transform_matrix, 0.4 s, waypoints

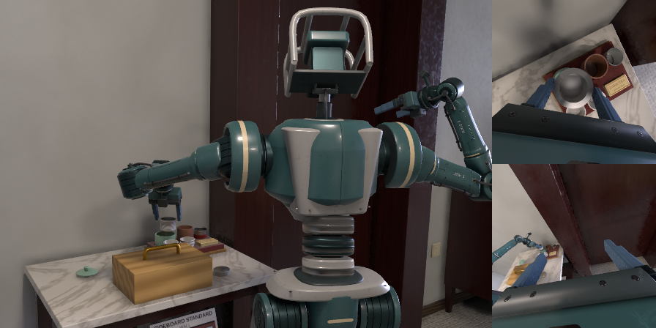R 294 -322 537, 82 46 -35, 45 -89 -10, 110. L 584 377 136, 40 -12 -91, -28 -96 0, 73. Base. Camera -1120 430 582, 97 -19 -14, -19 -98 2
right matrix: 0.353 0.452 0.819 0.294 0.078 -0.887 0.456 -0.322 0.932 -0.096 -0.348 0.537; gripper: 0.110
left matrix: 0.874 -0.282 0.396 0.584 -0.255 -0.960 -0.120 0.377 0.414 0.004 -0.910 0.136; gripper: 0.073
base: 0.000 0.000 0.000

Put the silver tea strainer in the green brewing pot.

right matrix: 0.353 0.453 0.819 0.293 0.079 -0.887 0.456 -0.322 0.932 -0.096 -0.348 0.537
left matrix: 0.873 -0.280 0.400 0.592 -0.255 -0.960 -0.114 0.389 0.416 -0.002 -0.909 0.127; gripper: 0.069
